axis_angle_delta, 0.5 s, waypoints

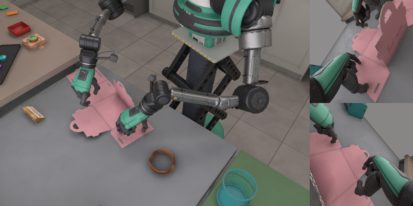R 548 -35 51, -10 -4 -99, 86 50 -11, 22, tips 16 21 107, 17 73 108, 6 44 75, -10 40 66, -21 39 59. L 491 160 14, 0 0 -100, -87 49 0, 45, tips 11 -6 122, 15 -90 123, 6 -43 74, -10 -40 67, -21 -39 59. Base. Camera 754 658 762, -40 -55 -73, -80 60 0

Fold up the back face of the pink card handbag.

right position: 10.7 2.6 -0.5; rotation: -0.09 0.14 -0.99 13.5; gripper: 2.2; thumb: 0.0 0.0 0.0; index: 0.0 -0.1 -0.1; middle: 0.0 0.0 0.0; ring: 0.0 0.0 0.0; little: 0.0 0.0 0.0
left position: -0.1 0.1 -1.2; rotation: -0.98 -0.19 0.06 0.4; gripper: 4.7; thumb: 0.1 0.2 0.0; index: 0.0 -0.2 0.0; middle: 0.0 0.0 0.0; ring: 0.0 0.0 -0.1; little: 0.0 0.0 0.0
base: 0.0 0.0 0.0
